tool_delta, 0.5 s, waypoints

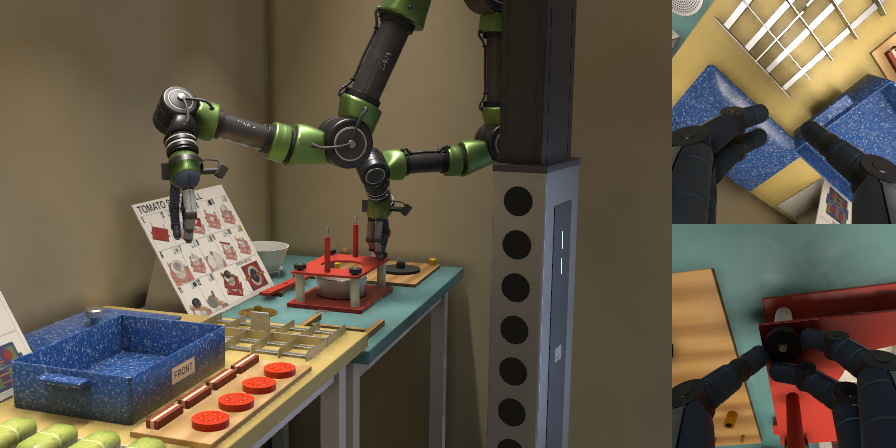R 109 430 2223, -1 100 0, -37 0 -93, 12, tips 0 -21 143, 12 22 146, -12 -5 136. L -283 282 1651, 0 100 0, 36 0 -93, 27, tips 0 23 145, 12 -21 147, -12 -21 147. Base. Camera 536, 0 16 99, 100 0 0

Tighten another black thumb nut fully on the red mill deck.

R504502500499500492502t500510496i500500500m500525513 L499501501499501500499t500500501i500500500m500500500 B500500500
